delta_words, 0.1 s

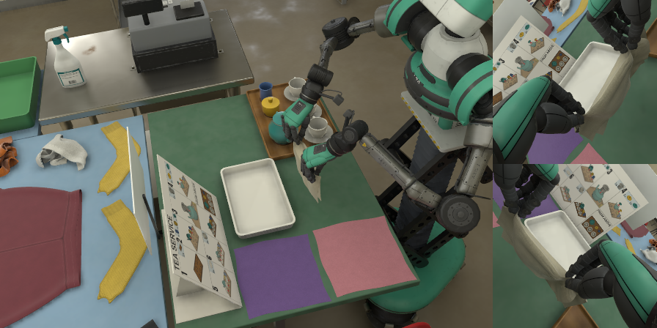R 87 1098 1117, 1 100 -1, -80 0 -60, 0, tips 16 41 125, 22 53 126, 4 50 126, -13 47 122, -28 49 109. L 126 1096 967, 0 100 -1, 98 0 -19, 0, tips 15 -41 125, 23 -52 126, 3 -50 125, -13 -47 122, -28 -49 110. Base. Camera 1282, -5 73 68, 100 7 0

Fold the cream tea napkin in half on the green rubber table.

R right 14 down 2 away 4 tipaway 0t500521492i498488496m500494497r500500500l500500500 L right 15 down 3 away 3 tipaway 0t502478492i497513495m501504498r500500500l500499499 B500500500
